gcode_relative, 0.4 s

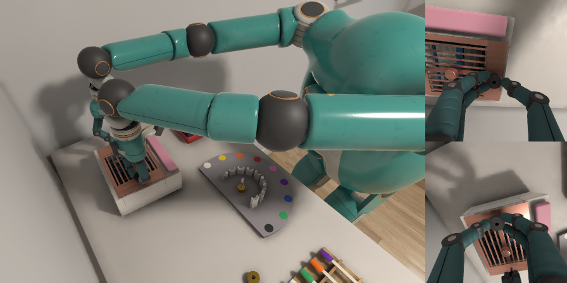R 662 -188 107, 1 0 -100, -100 -4 0, 17, tips 0 -18 145, 12 15 146, -12 18 146. L 621 -29 109, 0 -1 -100, -30 95 -1, 18, tips 0 16 145, 12 -19 146, -12 -18 146. Base. Camera 589 418 629, -24 -68 -69, -95 32 2

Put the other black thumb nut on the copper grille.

T1 G91 G1 X-0.1 Y0.2 Z-4.0 A0.5 B0.5 C0.0 S2.3
T1 M100 (middle) 0.0 -1.2 -1.2
T2 G91 G1 X-1.1 Y-0.3 Z-4.5 A0.0 B0.0 C0.0 S3.1
